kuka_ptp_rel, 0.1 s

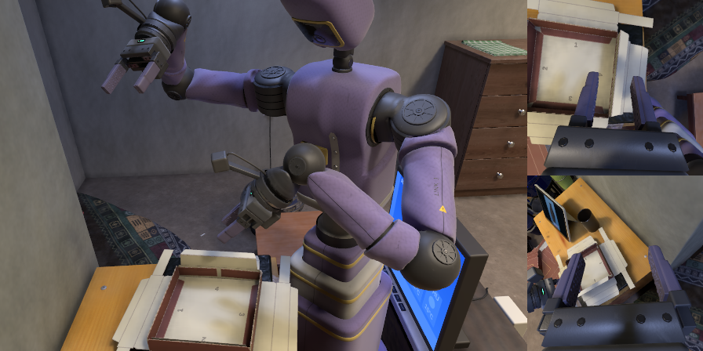R joints 85 70 -24 123 -97 86 40, 387 -219 373, 82 26 -50, 21 -96 -16, 68. L joints 63 31 -55 131 -128 81 29, 355 -29 155, 41 -57 -72, -81 -59 1, 34. Torso joints 254. Camera 702 359 556, -65 -57 -50, -66 75 -1

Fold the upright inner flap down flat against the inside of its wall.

L: PTP_REL {A1 -0.26, A2 -0.68, A3 -0.56, A4 -0.39, A5 -0.90, A6 -0.10, A7 0.15}
